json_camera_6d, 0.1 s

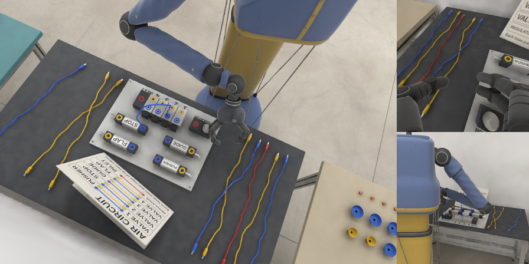R 123 42 1165, -6 84 55, -100 -8 0, 56, tips 0 -40 164, 15 38 166, -15 39 166. Base. Camera 1251, 10 -32 -94
{"arm": {"position": [0.123, 0.042, 1.165], "rotation": [-0.043, 0.544, -0.838, -0.997, -0.078, 0.001], "gripper": 0.056, "thumb": [0.000, -0.040, 0.164], "index": [0.015, 0.038, 0.166], "middle": [-0.015, 0.039, 0.166]}, "base": [0.000, 0.000, 0.000]}

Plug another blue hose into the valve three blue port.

{"arm": {"position": [0.119, 0.043, 1.168], "rotation": [-0.071, 0.564, -0.823, -0.994, -0.113, 0.009], "gripper": 0.056, "thumb": [0.000, -0.040, 0.164], "index": [0.015, 0.039, 0.166], "middle": [-0.015, 0.038, 0.166]}, "base": [0.000, 0.000, 0.000]}
